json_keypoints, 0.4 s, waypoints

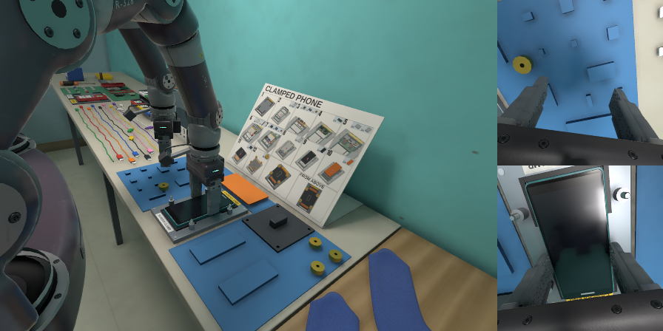R 420 45 31, 0 0 -100, 0 100 0, 73. L 418 265 63, 0 0 -100, 43 90 0, 80. Base. Camera 137 -439 421, 58 67 -46, 78 -62 8
{"right": {"points": [419.8, 44.3, 150.7, 419.6, -2.0, 30.6, 420.1, 91.2, 30.9]}, "left": {"points": [418.0, 265.3, 183.4, 439.1, 310.1, 63.2, 396.3, 219.6, 63.6]}, "base": [0.0, 0.0, 0.000]}

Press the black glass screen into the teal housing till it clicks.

{"right": {"points": [418.9, 44.1, 152.4, 418.7, -9.6, 32.3, 419.2, 98.6, 32.6]}, "base": [-0.1, 0.2, 0.000]}
